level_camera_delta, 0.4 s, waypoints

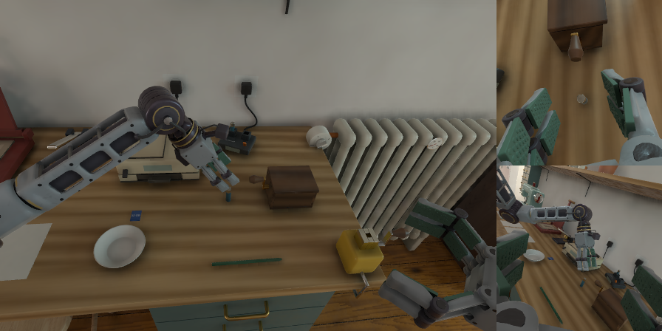R 221 303 199, -81 7 58, 58 -8 81, 112. L -23 486 500, 52 84 18, 32 0 -95, 62. Camera 603, 5 67 74, 100 -8 0

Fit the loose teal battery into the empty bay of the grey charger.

R500500500500500500500 L504505499500500500500
